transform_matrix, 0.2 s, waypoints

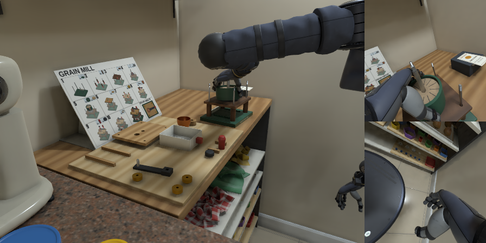R 96 -290 488, -37 0 -93, 93 0 -37, 60, tips 15 9 125, 21 84 126, 4 85 125, -12 85 122, -28 87 109. L 568 63 1027, 22 -34 -91, -98 -8 -21, 96, tips 19 8 124, 21 -110 122, 4 -109 124, -13 -104 122, -28 -101 104. Camera -155 956 1308, 71 -61 -35, -65 -76 -1
right matrix: 0.002 0.928 -0.372 0.096 1.000 -0.001 0.002 -0.290 0.002 -0.372 -0.928 0.488; gripper: 0.060; thumb: 0.015 0.009 0.125; index: 0.021 0.084 0.126; middle: 0.004 0.085 0.125; ring: -0.012 0.085 0.122; little: -0.028 0.087 0.109
left matrix: -0.002 -0.975 0.222 0.568 -0.936 -0.077 -0.345 0.063 0.353 -0.208 -0.912 1.027; gripper: 0.096; thumb: 0.019 0.008 0.124; index: 0.021 -0.110 0.122; middle: 0.004 -0.109 0.124; ring: -0.013 -0.104 0.122; little: -0.028 -0.101 0.104

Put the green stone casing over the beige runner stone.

right matrix: 0.002 0.928 -0.372 0.096 1.000 -0.001 0.002 -0.290 0.001 -0.372 -0.928 0.488; middle: 0.004 0.084 0.125; little: -0.027 0.087 0.109
left matrix: -0.001 -0.976 0.220 0.568 -0.936 -0.077 -0.344 0.065 0.352 -0.206 -0.913 1.029; gripper: 0.087; thumb: 0.018 -0.022 0.126; index: 0.020 -0.089 0.127; middle: 0.005 -0.098 0.125; ring: -0.012 -0.100 0.123; little: -0.028 -0.103 0.104
